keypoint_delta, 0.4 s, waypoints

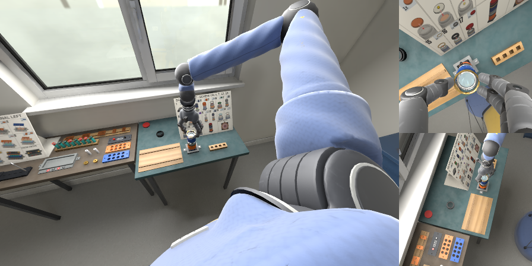R -56 593 570, 1 100 0, 94 -1 -34, 49, tips 0 -35 176, 15 37 178, -15 36 178. Head -35 46. Camera 758, 0 72 69, 100 0 0

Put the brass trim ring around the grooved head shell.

R500507500514499497486500507t500508498i500493499m500494499 E501500
